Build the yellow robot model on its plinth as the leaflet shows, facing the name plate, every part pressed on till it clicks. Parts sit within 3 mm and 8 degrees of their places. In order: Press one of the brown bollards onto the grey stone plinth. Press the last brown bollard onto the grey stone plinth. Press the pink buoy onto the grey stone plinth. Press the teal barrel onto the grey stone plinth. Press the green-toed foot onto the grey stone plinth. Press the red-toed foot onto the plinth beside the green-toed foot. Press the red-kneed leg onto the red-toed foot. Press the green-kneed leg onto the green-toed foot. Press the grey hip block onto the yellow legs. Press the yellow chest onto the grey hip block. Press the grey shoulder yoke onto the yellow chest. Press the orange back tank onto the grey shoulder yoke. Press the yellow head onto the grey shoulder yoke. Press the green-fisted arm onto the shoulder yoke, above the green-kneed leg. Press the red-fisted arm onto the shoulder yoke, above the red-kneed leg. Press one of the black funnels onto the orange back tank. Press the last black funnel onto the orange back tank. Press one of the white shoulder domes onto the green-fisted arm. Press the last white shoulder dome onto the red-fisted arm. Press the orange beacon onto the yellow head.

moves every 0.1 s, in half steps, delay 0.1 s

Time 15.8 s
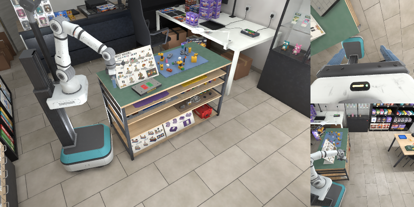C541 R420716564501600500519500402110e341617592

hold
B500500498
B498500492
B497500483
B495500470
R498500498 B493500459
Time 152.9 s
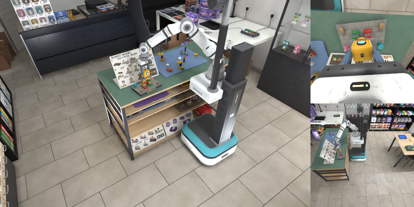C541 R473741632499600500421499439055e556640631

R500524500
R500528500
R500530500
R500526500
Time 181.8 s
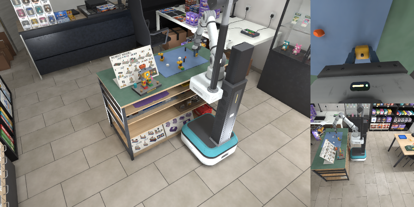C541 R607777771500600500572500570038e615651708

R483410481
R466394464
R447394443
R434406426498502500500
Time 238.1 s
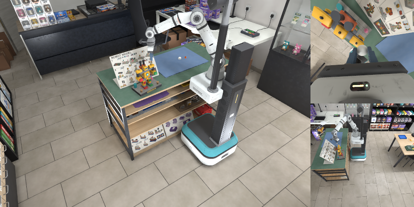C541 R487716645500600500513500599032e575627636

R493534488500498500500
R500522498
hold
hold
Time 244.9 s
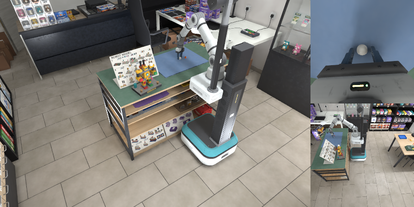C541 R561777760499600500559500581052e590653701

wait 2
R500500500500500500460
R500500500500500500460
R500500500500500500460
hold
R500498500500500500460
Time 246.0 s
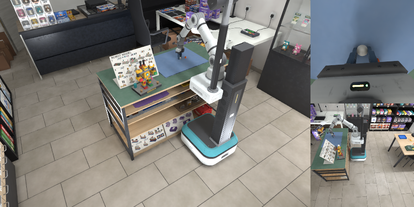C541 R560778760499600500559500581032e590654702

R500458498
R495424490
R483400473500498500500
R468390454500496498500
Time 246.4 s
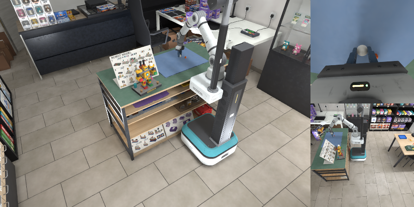C541 R560768759499600501559500581032e591649698

R455394438500492498500
R448404425500492500500
R442412417500492500500
R439420411498490500500
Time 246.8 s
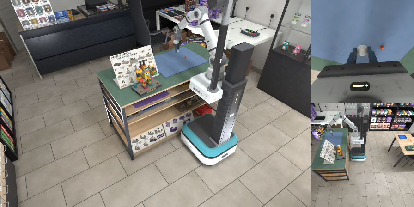C541 R551747746500600501555499583032e592636684

R435426406498490500500
R433432406498490500500
R431436404498490500500
R429442402498490500500
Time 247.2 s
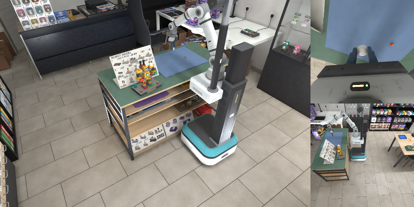C541 R537733728500600501549499587032e591628669

R429444400500490502500
R429446400500488502500
R429450398498488500500
R427454398498490500500
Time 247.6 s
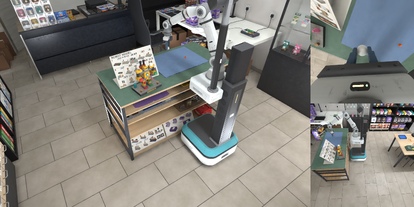C541 R523721708499600501542499591032e590624658

R425456398498490500500
R425458396498488500500
R425460396500488500500
R425466396500488502500
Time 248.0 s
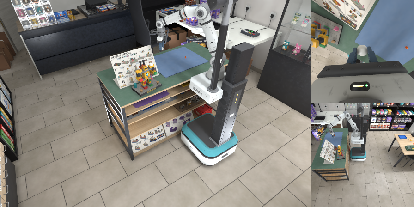C541 R506712685500600501535499594032e586623648

R425468396498488502500
R425472396498488500500
R424476394498490500500
R422480392500490500500
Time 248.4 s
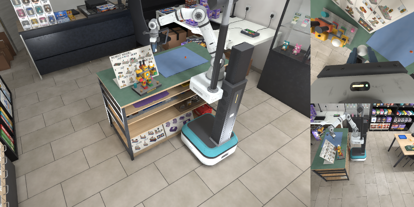C541 R493706667500600500528500596032e580625643

R424482392500488502500
R424490392500488502500
R424498394498488502500
R424510394498488500500
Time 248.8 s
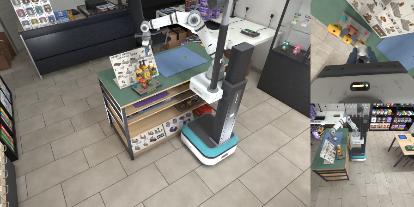C541 R477703645500600501520499598032e570630636

R425526396498488500500
R437546408500490500500
R452564431500494502500
R470572458500496502500
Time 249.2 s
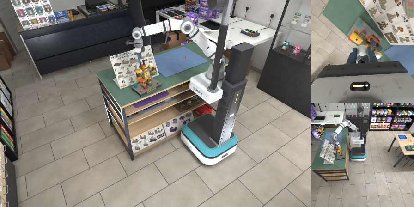C541 R463710626500600500513500599032e557640629

R487566483
R498546496
R502520502
hold
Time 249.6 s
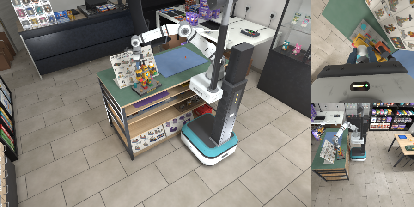C541 R460721622499600500512500599032e552645626

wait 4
R500498500
hold
hold
hold
R500508500498500500500
R500516500
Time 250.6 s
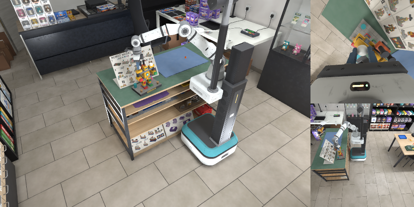C541 R460721622499600500512500599032e552645626

R500522500
R500520500
R502520500
R502520500
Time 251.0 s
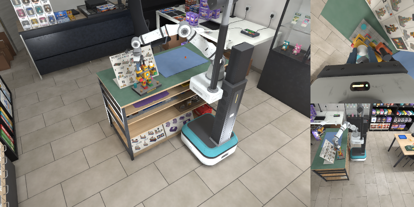C541 R460725622499600499512501599032e551646627

R500522500
R500524500
R500526500
R502522502
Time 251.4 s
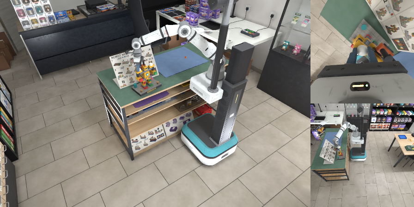C541 R460726622498600499512501599032e551646627

R502512502
R502502502
R500500502
hold
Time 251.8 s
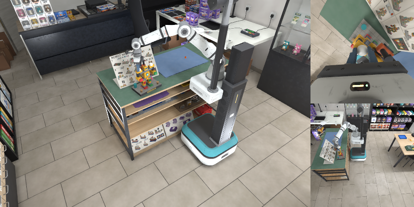C541 R460726622499600499512501599032e551646627

R502500500
hold
hold
R500500500500500498513
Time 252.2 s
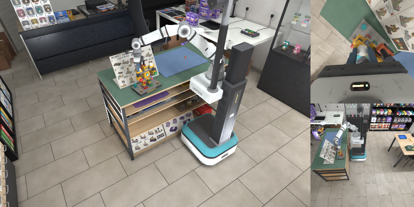C541 R460726622499600499512501599032e551646627

hold
hold
R500500500500500500500
R500496500
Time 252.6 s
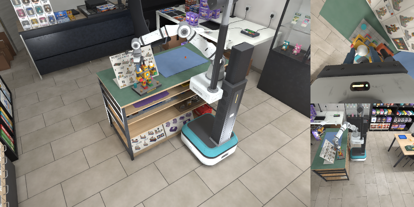C541 R460726622500600499512501599045e551646627

R500474500
R504446504
R519420523500504500500
R537412548500508500500
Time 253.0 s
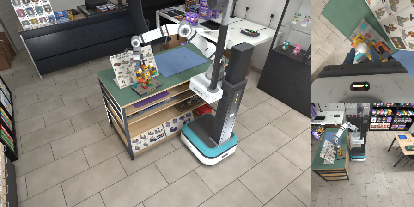C541 R461720623500600499512501599045e552645627

R558424573500510500500
R573448590500512500500
R581472600500514500500
R584486605500516500500
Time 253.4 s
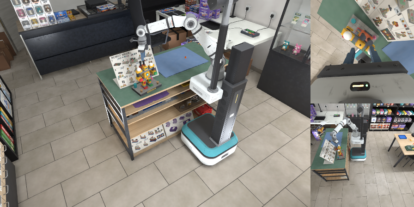C541 R475706640499600499521501598045e567632634

R584496605500516498500
R585502603502516498500
R585508603502516498500
R584512605502516500500
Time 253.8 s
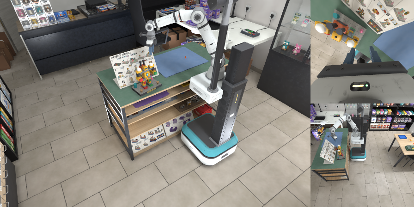C541 R490706658499600499530501595045e577626639

R584516605500514500500
R583520603500514498500
R583524603500516498500
R583526603502516498500
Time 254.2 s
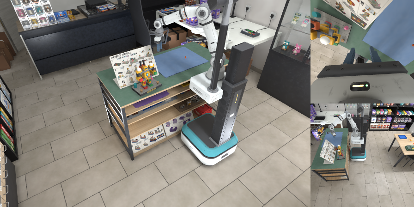C541 R509710681499600499541501591045e589621646

R583528603502516500500
R583530601502514500500
R581534600500514500500
R581536600500514498500
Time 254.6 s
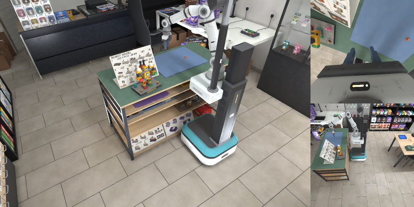C541 R524715699499600500549501587045e594620650

R581538600502514498500
R581540600502514498500
R581544600502516500500
R579546598500516500500
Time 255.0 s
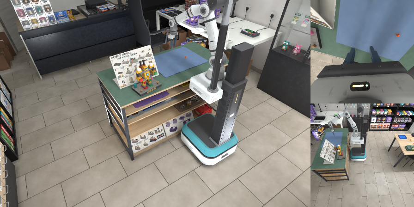C541 R541723719499600500558501581045e597622658

R577550598502514500500
R577552596502514498500
R577558596502514498500
R575562594500514500500
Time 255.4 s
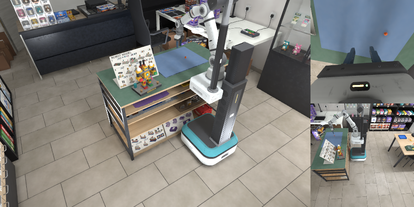C541 R557733738499600500566500575045e599625670

R571568590500512500500
R567574586502512500500
R558578573502510498500
R547578561502510498500
